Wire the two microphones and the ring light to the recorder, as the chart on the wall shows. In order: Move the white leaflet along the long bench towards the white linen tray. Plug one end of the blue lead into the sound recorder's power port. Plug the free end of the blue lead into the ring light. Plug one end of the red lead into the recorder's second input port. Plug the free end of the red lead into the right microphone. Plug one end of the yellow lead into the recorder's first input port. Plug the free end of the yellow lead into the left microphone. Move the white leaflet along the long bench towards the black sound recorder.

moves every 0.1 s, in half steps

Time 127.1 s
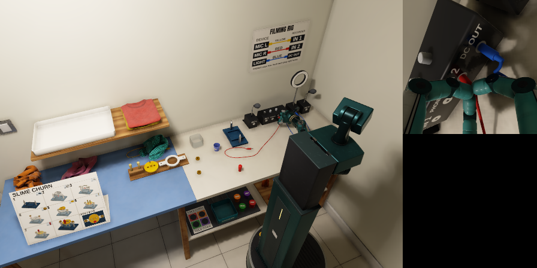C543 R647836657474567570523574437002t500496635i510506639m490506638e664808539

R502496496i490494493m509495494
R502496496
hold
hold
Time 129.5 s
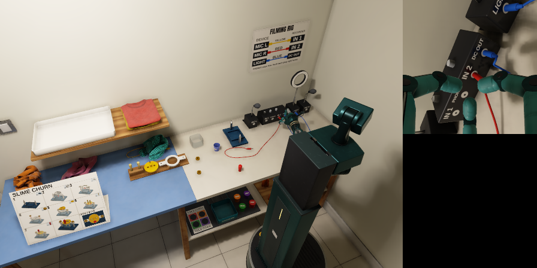C543 R651823646491543590506590457024t500480637i518510636m483510636e660824522

R496494475518526501500
R493490472517528502500
R488488459517538505500
R484492444515550509500
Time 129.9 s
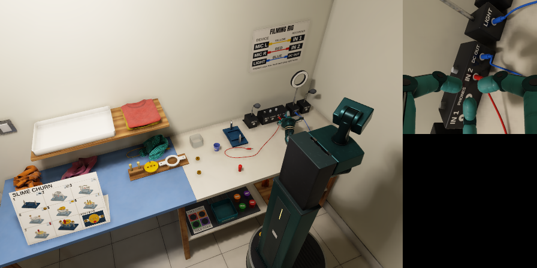C543 R650821638514531594493595469024t500480637i518510636m483510636e654828515

R484502437506556511500
R488508439495558514500
R490508442485556520500
R491508446477552523500
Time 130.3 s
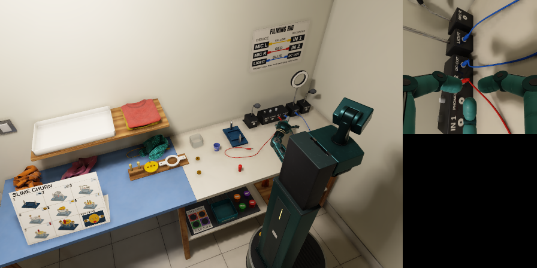C543 R648822624546540579469591472024t500480637i518510636m483510636e644828514

R493510452473550524500
R497514457470546526500
R502520460467544526500
R509524463467544526500
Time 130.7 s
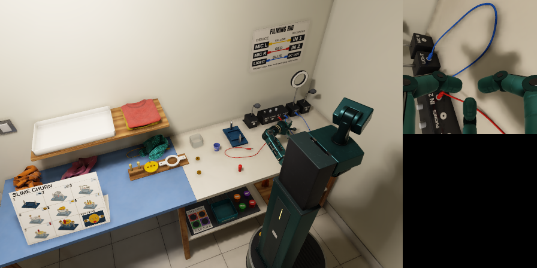C543 R649828614559565548443576468024t500480637i518510636m483510636e635820522

R511522469470538523500
R512520476476530518500
R509516483483522514500
R506510488487516510500
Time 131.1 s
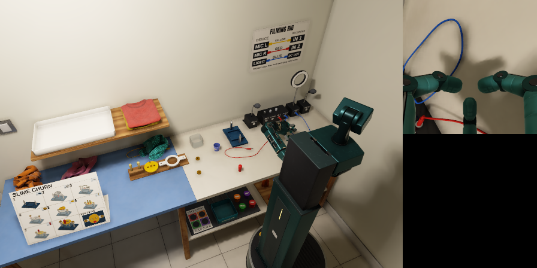C543 R651832608557578525428562470024t500480637i518510636m483510636e633812530

R502504493
hold
R502500499
hold
B499500501
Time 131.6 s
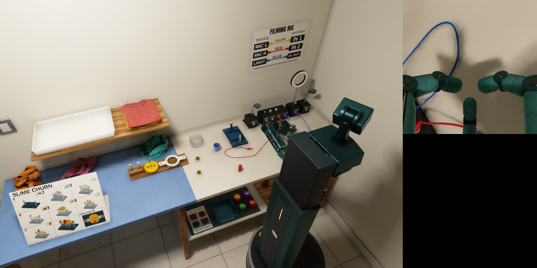C543 R651832607557579522426561471024t500480637i518510636m483510636e633811531

B493500500
B482500498
B469500496
B458500495
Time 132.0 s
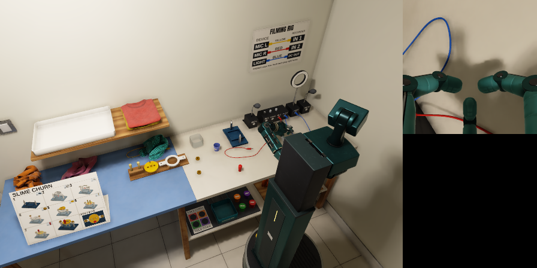C543 R645833605556580522426561471024t500480637i518510636m483510636e626811528

B449500495
B442500494
B438501493
B438501492
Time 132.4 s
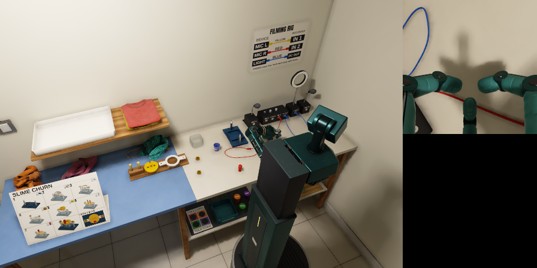C543 R621832594557579521425561473024t500480637i518510636m483510636e604811520

B441500495
B445500496
B453500495
B462500496
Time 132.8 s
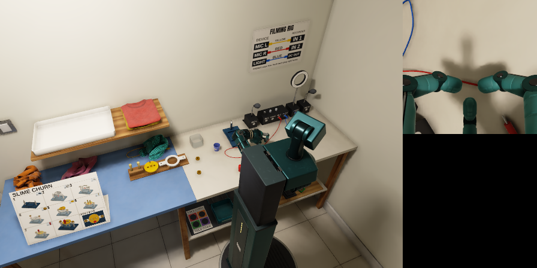C543 R601832586558579520425561474024t500480637i518510636m483510636e583811512

B474500497
B487500498
hold
hold
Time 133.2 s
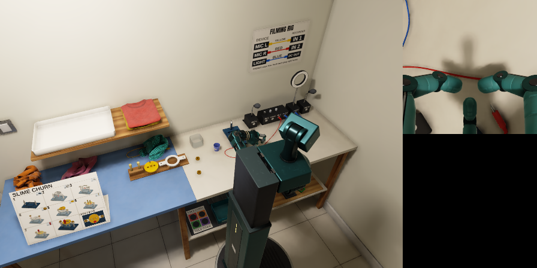C543 R597832585558579520425561474024t500480637i518510636m483510636e576811509

hold
hold
R493500501
R472512504
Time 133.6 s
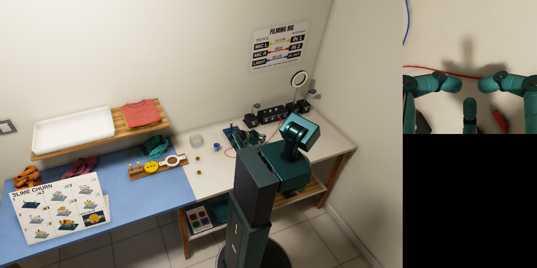C543 R596833585558579520425561474024t500480637i518510636m483510636e576810510

R448522508
R436526509500502500500
R437526511
R455528510
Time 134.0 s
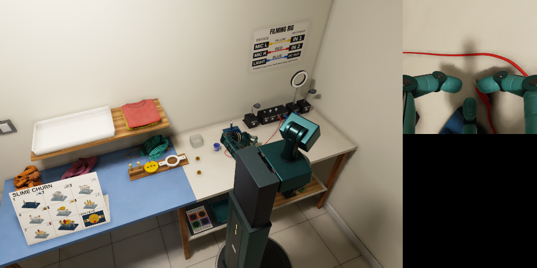C543 R583839587558579519425561475024t500480637i518510636m483510636e568802513

R473530508
R489526506
R497520505t500504500i498499500m502499500
R498518504t500506500i496498500m504498500
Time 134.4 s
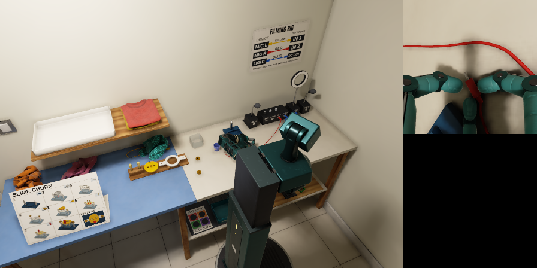C543 R581844588558579519425561475022t500482637i517510636m483510636e565794516

R498516501
R500512500t500505499i496498500m504498500
Rt500504500i496498500m503498501
Rt500504500i500500499m499501501
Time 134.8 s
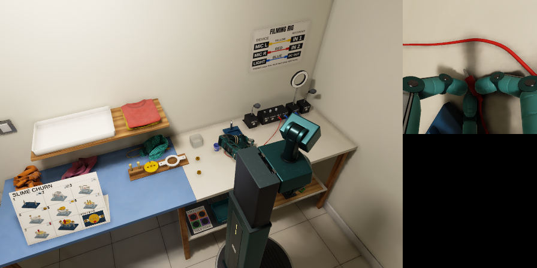C543 R580845589557579520425561475012t500488636i514508637m488507637e564792518

R504508499t500504500i500500499
Rt500505500
Rt500505500
Rt500505500
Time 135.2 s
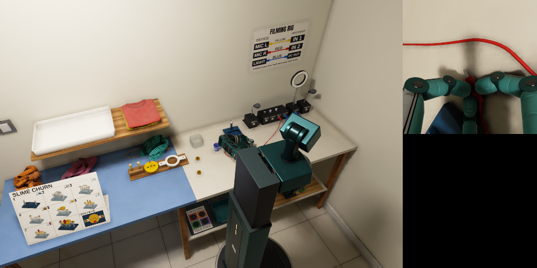C543 R580845589557580520424561475009t500492637i515508636m488507637e565792517

Rt500501499i497499499m503498499
Rt500502498i495497497m505497497
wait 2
Rt500500499
Rt500499500m504498497
